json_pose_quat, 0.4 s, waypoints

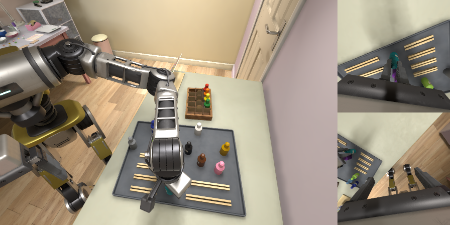R 403 16 267, 0 0 -100, 0 -100 0, 110. L 502 258 67, -1 1 -100, -99 -14 1, 14. Base. Camera 623 184 560, -54 38 -75, 62 79 -4
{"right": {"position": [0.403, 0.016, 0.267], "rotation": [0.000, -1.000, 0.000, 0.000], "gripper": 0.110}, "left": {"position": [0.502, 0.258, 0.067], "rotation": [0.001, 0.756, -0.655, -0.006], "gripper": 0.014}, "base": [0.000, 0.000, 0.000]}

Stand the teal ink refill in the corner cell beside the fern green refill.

{"left": {"position": [0.500, 0.265, 0.137], "rotation": [0.001, 0.756, -0.655, -0.005], "gripper": 0.000}}
